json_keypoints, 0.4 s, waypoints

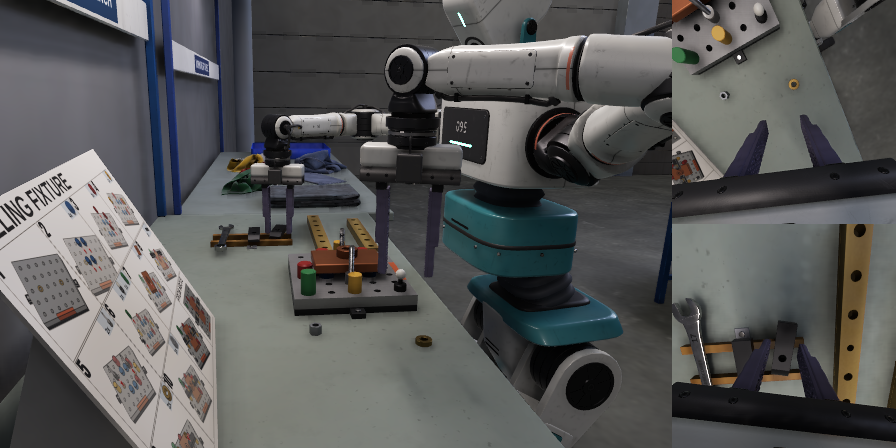R 473 -353 29, 0 0 -100, -96 27 0, 44. L 349 296 142, 0 0 -100, -93 37 0, 52. Base. Camera 575 950 372, -18 -95 -25, -98 19 2
{"right": {"points": [473.6, -353.5, 148.9, 503.8, -361.9, 28.7, 442.5, -344.8, 29.0]}, "left": {"points": [349.4, 296.2, 261.5, 315.7, 308.8, 141.6, 382.5, 282.5, 141.5]}, "base": [0.0, 0.0, 0.000]}

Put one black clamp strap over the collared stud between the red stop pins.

{"right": {"points": [473.5, -353.6, 148.5, 503.7, -362.0, 28.4, 442.4, -344.9, 28.6]}, "left": {"points": [347.6, 320.4, 248.5, 311.6, 317.1, 128.5, 383.0, 324.2, 128.4]}, "base": [-0.1, 0.0, 0.000]}
